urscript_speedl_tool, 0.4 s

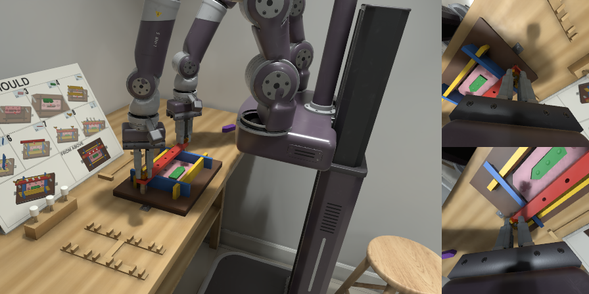R -76 415 915, 2 100 0, -78 1 -63, 15. L -151 415 696, -1 100 0, -96 -1 -29, 15. Base. Camera 494, 4 43 90, 100 -9 0

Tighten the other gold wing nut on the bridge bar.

speedl(in_tool([-0.002, -0.001, 0.001, 0.01, -0.01, 2.06]), a=5) # right
rq_move(255) # right
speedl(in_tool([0.001, 0.001, 0.000, 0.01, -0.01, 2.06]), a=5) # left
rq_move(255) # left
set_base([0.000, 0.000, 0.000])
